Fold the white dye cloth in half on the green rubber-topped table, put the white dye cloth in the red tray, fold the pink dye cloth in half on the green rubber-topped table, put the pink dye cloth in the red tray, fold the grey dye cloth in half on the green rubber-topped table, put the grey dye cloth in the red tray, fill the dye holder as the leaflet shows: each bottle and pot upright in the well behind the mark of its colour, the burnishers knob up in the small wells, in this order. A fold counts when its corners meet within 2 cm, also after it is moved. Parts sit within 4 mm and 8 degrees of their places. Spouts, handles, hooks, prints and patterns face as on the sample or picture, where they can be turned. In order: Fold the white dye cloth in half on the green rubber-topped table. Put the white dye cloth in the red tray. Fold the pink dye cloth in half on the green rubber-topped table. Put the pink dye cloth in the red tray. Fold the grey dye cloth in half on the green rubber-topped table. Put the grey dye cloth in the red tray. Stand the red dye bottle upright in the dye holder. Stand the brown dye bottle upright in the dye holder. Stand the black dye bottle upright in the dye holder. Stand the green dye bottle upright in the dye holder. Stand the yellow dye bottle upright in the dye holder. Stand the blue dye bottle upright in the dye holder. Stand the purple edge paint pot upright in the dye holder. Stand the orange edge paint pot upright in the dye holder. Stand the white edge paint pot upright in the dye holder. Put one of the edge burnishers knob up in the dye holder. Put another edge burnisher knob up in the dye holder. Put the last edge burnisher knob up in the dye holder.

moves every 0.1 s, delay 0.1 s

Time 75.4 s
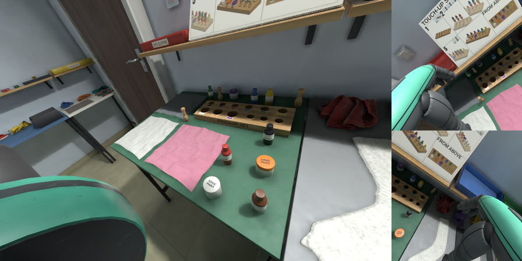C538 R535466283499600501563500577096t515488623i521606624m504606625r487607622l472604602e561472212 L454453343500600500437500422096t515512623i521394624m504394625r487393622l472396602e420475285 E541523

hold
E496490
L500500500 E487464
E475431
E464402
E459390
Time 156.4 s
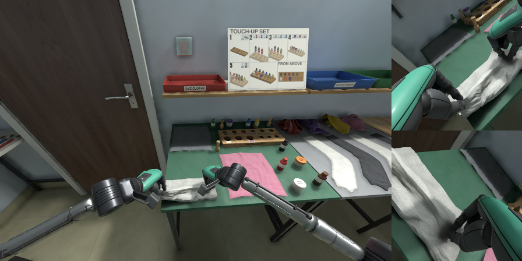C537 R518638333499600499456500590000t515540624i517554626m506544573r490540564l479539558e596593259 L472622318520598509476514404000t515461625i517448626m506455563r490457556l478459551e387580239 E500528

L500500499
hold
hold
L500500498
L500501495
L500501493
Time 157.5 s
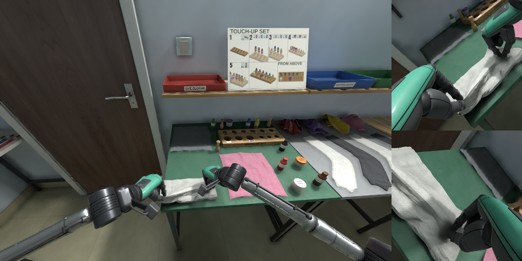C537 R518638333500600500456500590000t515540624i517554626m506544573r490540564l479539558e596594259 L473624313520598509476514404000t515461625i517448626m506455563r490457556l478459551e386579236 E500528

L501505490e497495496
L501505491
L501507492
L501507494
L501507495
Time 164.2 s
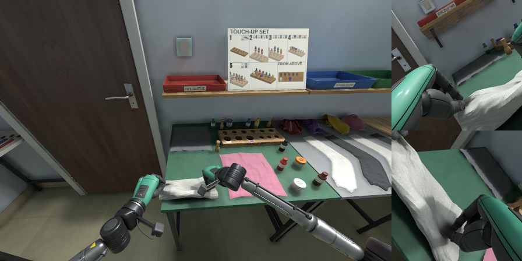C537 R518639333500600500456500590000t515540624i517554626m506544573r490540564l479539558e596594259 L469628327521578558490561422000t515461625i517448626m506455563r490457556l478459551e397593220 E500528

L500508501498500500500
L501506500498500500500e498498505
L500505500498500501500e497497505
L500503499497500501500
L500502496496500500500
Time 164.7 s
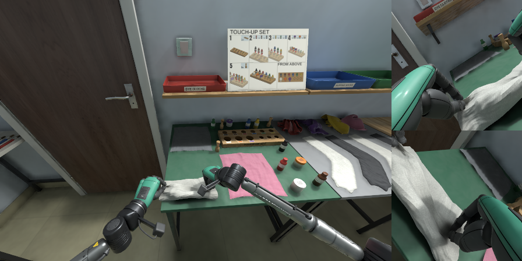C537 R518639333500600500456500590000t515540624i517553626m506544573r490540564l479539558e596594259 L469632327521581555490558419000t515461625i517448626m506455563r490457556l478459551e396593222 E500528

L501500491496500500500
L501500488496500501500
L502500486496500501500
L502501485496500501500
L501501486496500500500
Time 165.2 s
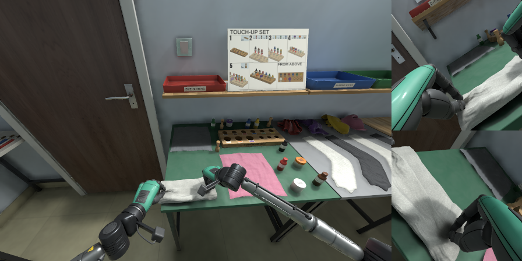C537 R518639333500600500456500590000t515540624i517553626m506544573r490540564l479539558e596594259 L470632322520584550489553416000t515461625i517448626m506455563r490457556l478459551e394591221 E500528

L502501487496500500500
L501502489496500501500
L502501490496500501500
L502502491497500500500
L502502492497500500500
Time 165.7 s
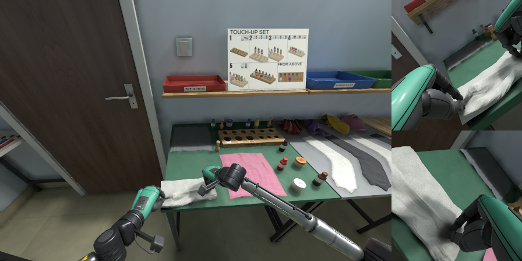C537 R518639333500600500456500590000t515540624i517553626m506544573r490540564l479539558e596594259 L470633315519588544489547412000t515461625i517448626m506455563r490457556l478459551e392588220 E500528

L502502493
L501501493498500500500
L501501494498500500500
L501501495498500501500
hold
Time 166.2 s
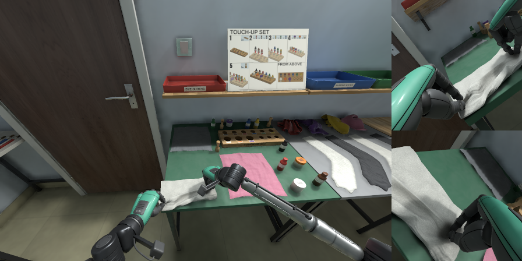C537 R518639333500600500456500590000t515540624i517553626m506544573r490540564l479539558e596594259 L471634311519589540489543410000t515461625i517448626m506455563r490457556l478459551e391587219 E500528

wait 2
L500500501t502483494i503515494m500500501r500501501l500500501
L500500502t501489497i502509497m500501505r500502503
L501500503t500501498i499497499m500502508r500503508l501502505
L501500504t498499499i498498499m500500506r500502505l501502508
L500500504t499505499i497493499m500500506r500501503
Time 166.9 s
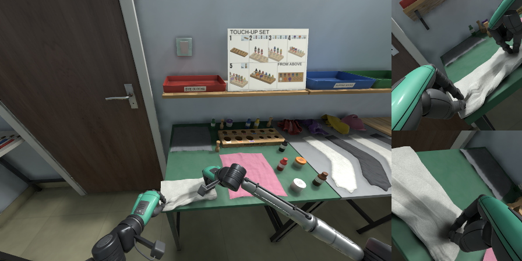C537 R518639333500600500456500590000t515540624i517554626m506544573r490540564l479539558e596594259 L471634312519590540489543410000t516461625i518447626m506456567r490459559l478459552e392588219 E500528

L500500503t499512500i497486499m500500504r500500502
Lt500513500i498487500
Lt500508500i499492500r500500502
Lr500500502
Lr500500502
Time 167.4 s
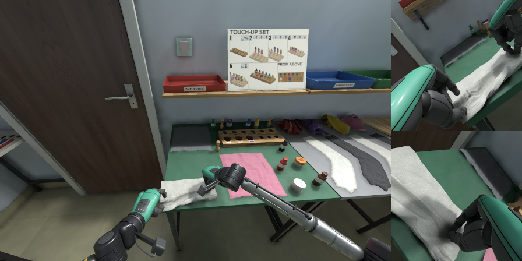C537 R518639333500600500456500590000t515540624i517554626m506544573r490540564l479539558e596594259 L471634313519590540489543410013t515473624i515433625m506457574r490460564l479461559e392588220 E500528

hold
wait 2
L499495500499502500500
L498490500498503500500
L497487501497504500500
L496485501496505500500
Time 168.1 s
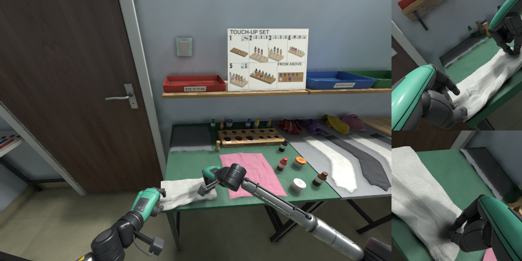C537 R518639333500600500456500590000t515540624i517553626m506544573r490540564l479539558e596594259 L471631313520590538486541410013t515473624i515433625m506457574r490460566l479461559e389584222 E500528

L494483501495506501500
L493482502494507502500
L493482503493508502500
L493484503493508501500
L494487503494507501500
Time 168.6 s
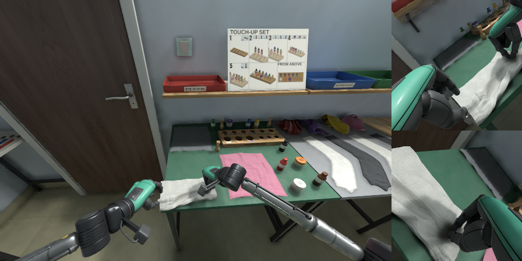C537 R518639333500600500456500590000t515540624i517553626m506544573r490540564l479539558e596594259 L468623313522594526474531409013t515473624i515433625m506457574r490460566l479461559e381570231 E500528

L495490502496505501500
L497494501497503501500
L499498501
hold
hold
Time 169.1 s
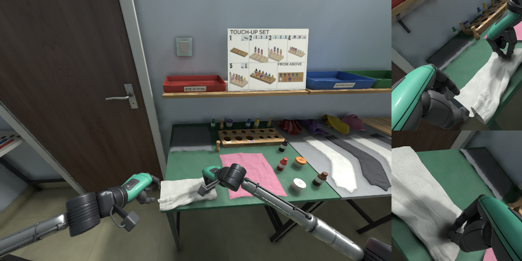C537 R518639333500600500456500590000t515540624i517553626m506544573r490540564l479539558e596594259 L466619314522596519468525409013t515473624i515433625m506457574r490460566l479461559e379565233 E500528

L501500505499502501500t500499500i500501500
L503500509497504503500t501496500i501502500
L505501512496505505500t500498500i500501500
L506501513495506505500t500498500i500501500
L507502514495507505500t500494499i500506499m500500499r500500499l500500499
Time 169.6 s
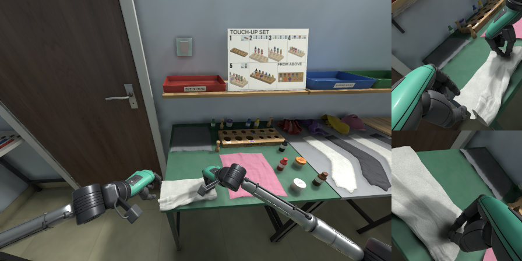C537 R518639333500600500456500590000t515540624i517554626m506544573r490540564l479539558e596594259 L467620317519597515463521410010t515471624i516434625m506457574r490460566l479461559e381568237 E500528

L507502514495507506500t500497500i500503500m500500501r500500501l500501500
L508504513494508507500i500503500m500500501
L509506513493509508500t500498501i500502501r500500501l500500501
L510507511492510508500
L511508509492510508500t500496500i500504500
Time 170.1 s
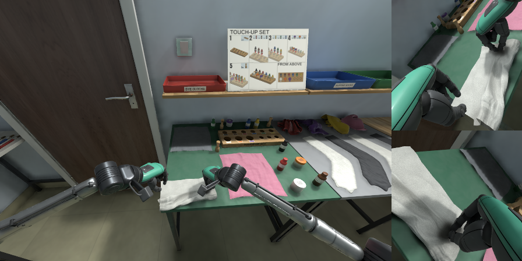C537 R518639333500600500456500590000t515540624i517553626m506544573r490540564l479539558e596594259 L471622324507600500447504415004t515467625i515438625m506457574r490460566l479461560e389577251 E500528

L511509506494509507500t500497499
L511511503496509506500t500492498i501507498m500500498r500500498l500500498
L511514502498508506500t500499500i500501500m500499500r500500499l501500500
L510516501498507505500t500497499i500503499m500500499l500500499
L507516501499505503500t500502501i500498501m500500501r500500501l500500501
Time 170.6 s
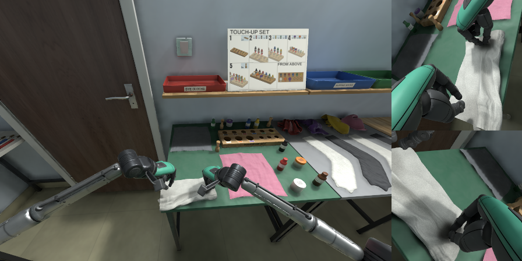C537 R518639333500600500456500590000t515540624i517553626m506544573r490540564l479539558e596594259 L476628326495599491435490425000t515460623i516445624m506457573r490460565l479461559e396581259 E500528

L503515500499504502500t500499500i500501500
L501513499t501494498i501505498m500500498r500500498l500500499
L500511498t499500500i499500500m499500500r499500500l501500500e499500500
L500510498t500496499i500504499m500500499r500500499l501500499
L500509499i500502499m500500497r500500497l501500497
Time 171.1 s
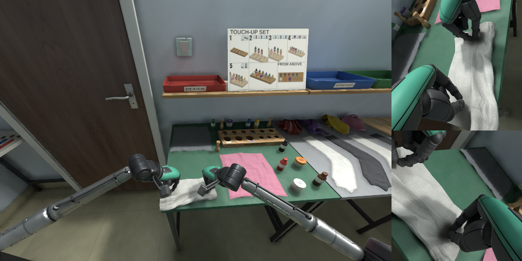C537 R518639333500600500456500590000t515540624i517553626m506544573r490540564l479539558e596594259 L477635325491599490431486429000t516459623i516446624m506456573r490460565l479461559e399583260 E500528

Lt500503501i500499501m500500501r500500501l500500501
Lt500499500i500501500m500500501r500500501l500500501
Li500501500m500500499r500499500l500499500
L500500500t500502501i500499501m500500501r500500501l500500501
Lr500500501
L500501500
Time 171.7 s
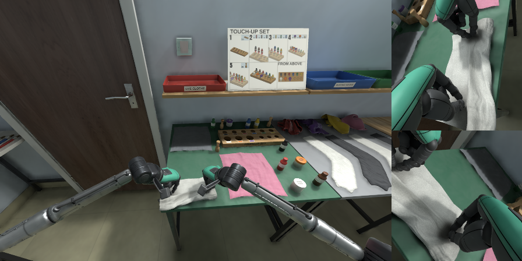C537 R518639333500600500456500590000t515540624i517553626m506544573r490540564l479539558e596594259 L477637325491599490431487429000t515459624i516445625m506456572r490460564l479460558e399583260 E500528

hold
L500502499t500501500
hold
L500502500
L500502500
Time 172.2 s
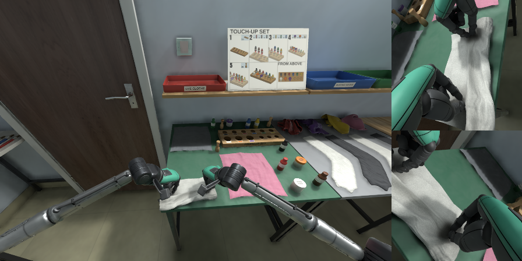C537 R518639333500600500456500590000t515540624i517553626m506544573r490540564l479539558e596594259 L477638324491599490431487429000t515462625i516444626m506457574r490460566l479461560e399583259 E500528

L500502500
L500502500
hold
L499502500
hold
Li499499500
Li499499499
hold
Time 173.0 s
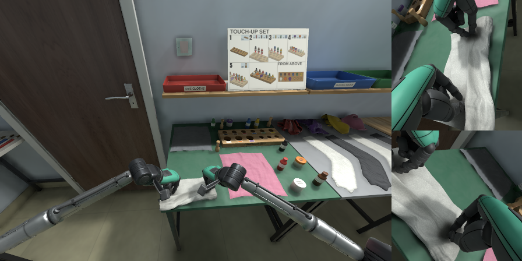C537 R518639333500600500456500590000t515540624i517554626m506544573r490540564l479539558e596594259 L477639325491599490431487429000t515462625i516445626m506457574r490460566l479461560e399584259 E500528

hold
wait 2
L500501501
L500502503i499500501
L500502505
L500501507i499498501
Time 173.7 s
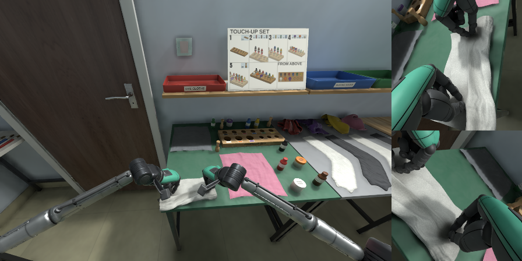C537 R518639333500600500456500590000t515540624i517554626m506544573r490540564l479539558e596594259 L477639325491599490431487429000t515462625i516446625m506457574r490460566l479461560e399584260 E500528

L500502507i499496501
L500502507
L500501507i499494502
L501501507i498492502
L501502507
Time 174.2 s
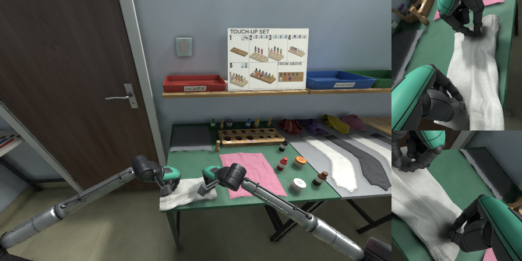C537 R518639333500600500456500590000t515540624i516554626m506544573r490540564l479539558e596594259 L478639328491599490431487429000t515463625i517448625m506457574r490460566l479461560e401584261 E500528

L501502506i498492502
L500502506i498491503
L500502507i498490503
L500502507
L501502507i498490502
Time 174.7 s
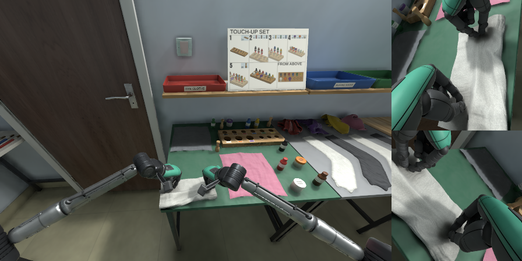C537 R518639333500600500456500590000t515540624i516554626m506544573r490540564l479539558e596594259 L478639332491599490431487429000t515462625i516447625m506457574r490460566l479461560e403585264 E500528

L501502507
L500502507i498490502
L500502507i498490502
L500502507
L501502507
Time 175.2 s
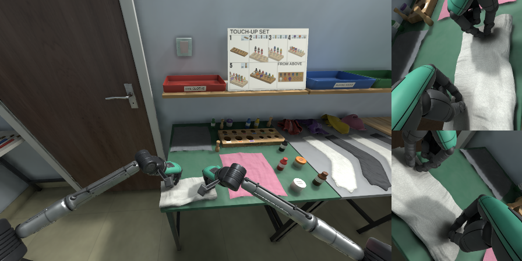C537 R518639333500600500456500590000t515540624i516554626m506544573r490540564l479539558e596594259 L478639335491599490431487429000t515462625i516443626m506457574r490460566l479461560e404585265 E500528

L501502507
L500503505
L500503503
Li498493502
hold
hold
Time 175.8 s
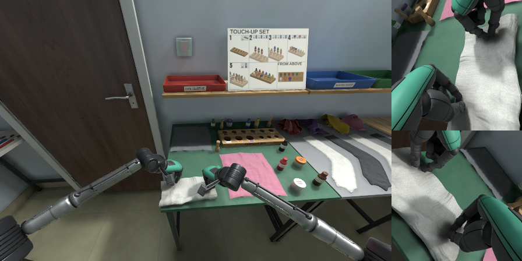C537 R518639333500600500456500590000t515540624i516554626m506544573r490540564l479539558e596594259 L479639337491599490431487429000t515462625i516444626m506457574r490460566l479461560e405585267 E500528

hold
R501502500 L499502501
R502501500 L499502502
R504501500 L499502503i499493501
R504502500 L499502503
R504501501 L499502503i499493500
R504501501
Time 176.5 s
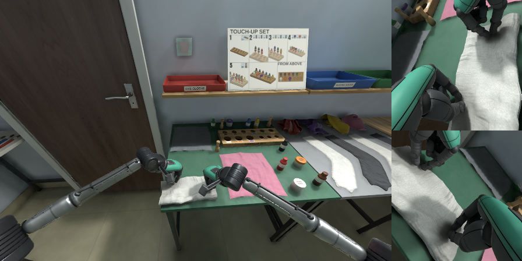C537 R519639333500600500456500590000t515540624i516554626m506544573r490540564l479539558e597593259 L479639338491599490431487429000t515462625i516443626m506457574r490460566l479461560e406585267 E500528

R504501501 L500501502i499495501
R504501500 L500501502i499496501
L500501502i499497501
hold
Li499498501
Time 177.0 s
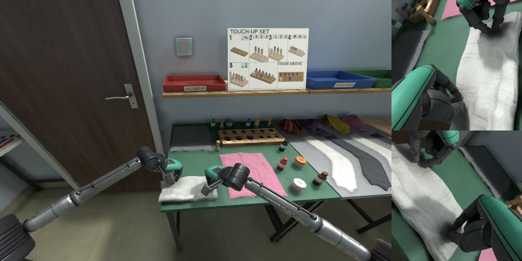C537 R521638333500600500456500590000t515540624i516554626m506544573r490540564l479539558e598593258 L479639338491599490431487429000t515462625i516441626m506457574r490460566l479461560e406585267 E500528

hold
Li499499501
R501498500 L499498500
R500493500 L499492500i500499500
R499487501 L500487500
R499485500t500498501i500502500m500500501r500500502l500500501 L501485499i500502499
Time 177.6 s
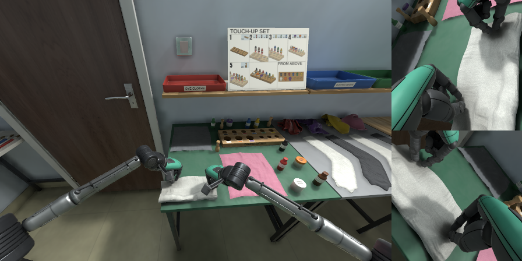C537 R521637333500600499456501590000t515540624i516554626m506544573r490540564l479539558e598592258 L478637338491599490431486429000t515462625i516441626m506457574r490460566l479461560e406584267 E500528

R500486500501500501500t500497501i500503500 L499486498501499499500t500501500
R501487500502500502500t500498501i500501500 L498486498502496498500
R502487499502501502500t500496500i499504500 L497487497504493496500t500503500i500498500
R503487497503502503500t500499500i499500500 L497487494505491495500t500501500i500500499
R504488495504502504500t500494500i499506500 L494488491506490494500t500505500i499495500
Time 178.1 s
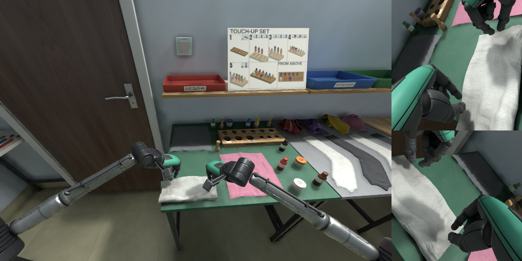C537 R521629332498600502457497590000t515536625i516557626m506544574r490540566l479539559e600591258 L478630337495600494436492424000t515464625i516442626m506457574r490460566l479461560e403583265 E500528

R506488494504502505500t500499500i500501500 L492488490507489493500t500501500i500499500
R508489493504502504500t500495500i499506500 L489490488506489493500t500506500i499494501
R509491492504502504500t500500499i500501500 L488491486506490494500t500501500i500499500
R509493492504502504500t500495500i499505500 L488493485506491494500t500506500i499494500
R510495491503502504500t501500500i500501500 L489494485505491495500t500499500i500500499
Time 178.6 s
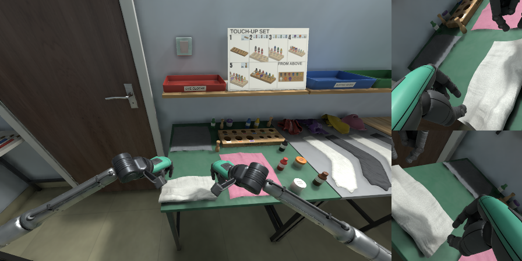C537 R525624329489599511461486591005t515532624i515562626m506544574r490540566l479539559e608589251 L473623331508599507453510412006t515469625i515438625m506456574r490460566l479461560e392580251 E500528

R510496491503502503500t500494500i499505500 L489496486504492495500t500505500i499494500
R509497492502501503500t500499500i500501500 L490498487504493496500t501500500i500499500
R508498493502501502500t500494500i500506500 L490499488504494497500t500506500i499494501
R507499493502501502500 L491500489503494497500i500496500
R505499495t500496500 L493500492502496498500
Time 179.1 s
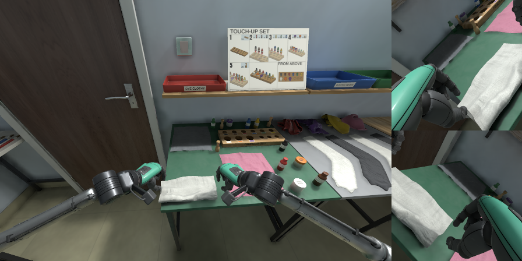C537 R529622325485598515464480591012t515527624i515566626m506544574r490540566l479539559e613586245 L468622325514598516465520408013t515473625i515434626m506456574r490460566l479461560e386577242 E500528

hold
R500500500
hold
hold
R499500497502501501500t500499500 L501500496502499499500i500499500
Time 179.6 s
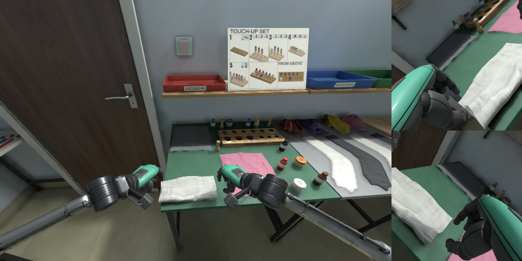C537 R530622324485598516465480591016t515525624i515569626m506544574r490540566l479539559e614585243 L467622324514597517468521408017t515476625i515431625m506457574r490460566l479461560e385575239 E500528

R498500494505501502500 L502500492505499499500
R498500491508501502500i500501500 L503500488507498499500
R497501490509501502500 L503500487508497498500
R496501489510501502500t500499500 L504501486510497498500t501501500i500499500
R495501488511501502500e500504479 L504502485511497498500
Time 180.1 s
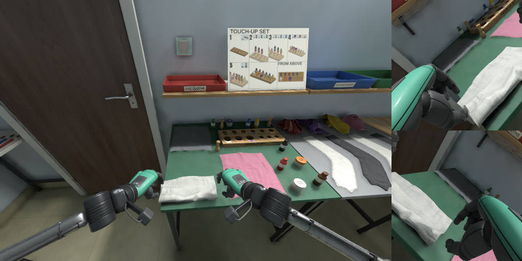C537 R528622321482594527467468589017t515524624i515570626m506544574r490540566l479539559e615586237 L468622319516595528472532410017t515476625i515430625m506457574r490460566l479461560e384576234 E500528

R494501487512502503500t500498500i499502500e497506475 L505502485512497498500t500502500e503507477
R494502486514502504500t500499500i499501500 L505502484514497497500t500501500e506510473
R493503486515502504500t501499500i500502500 L505502484515496497500t500501500i500499500e510515468
R493504487515502503500t500499500 L505503485515496497500e515518464
R493504488515502504500 L505504487515496498500t500501500e520518463
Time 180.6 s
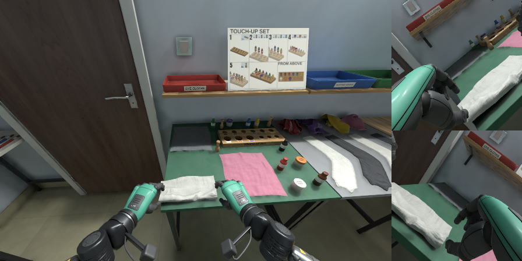C537 R525623315477583552473444578020t515522624i515572626m506544574r490540566l479539559e610592219 L471623311518583553480556420020t515477625i516429625m506457574r490460566l479461560e388582217 E500528

R493506489515502504500 L504508488515496498500e523517464
R493509490514502503500 L504509489514496498500e523515468
R493511491513502503500e461513459 L504511490513497499500e520513476
R494512492511502502500e472508474 L503511492512498499500
R494511494510502502500e485505489 L503511494511498499500
